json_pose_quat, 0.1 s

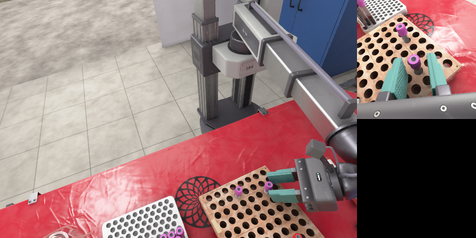R 663 -309 82, -46 -79 -40, -87 50 1, 32. Camera 817 -530 561, -67 14 -72, 34 93 -13
{"arm": {"position": [0.663, -0.309, 0.082], "rotation": [0.475, 0.421, -0.724, 0.269], "gripper": 0.032}}

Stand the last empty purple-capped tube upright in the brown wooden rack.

{"arm": {"position": [0.663, -0.309, 0.087]}}
